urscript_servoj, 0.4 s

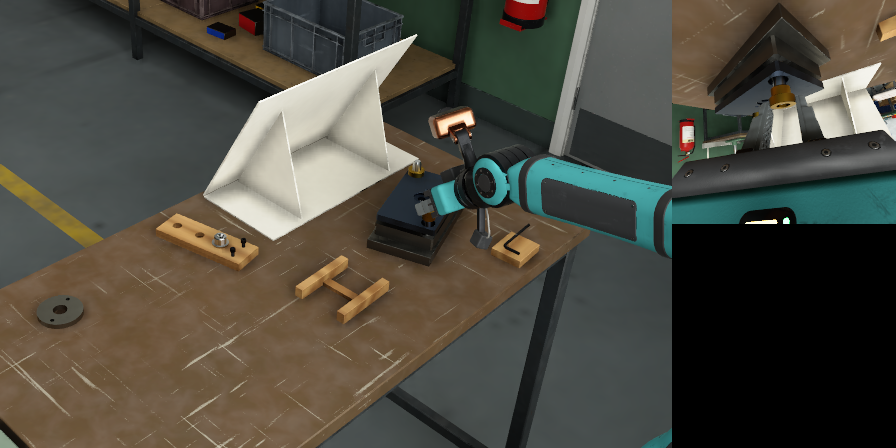R joints 24 -22 131 0 25 0, 535 -209 923, 67 -29 -68, 40 91 0, 30. Camera -39 1036 1831, 43 -70 -58, -83 -56 6
servoj([0.4169, -0.3824, 2.2779, 0.0061, 0.4286, -0.0048])
rq_move(186)

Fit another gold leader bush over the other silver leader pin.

servoj([0.4170, -0.3765, 2.2970, 0.0075, 0.4035, -0.0060])
rq_move(255)
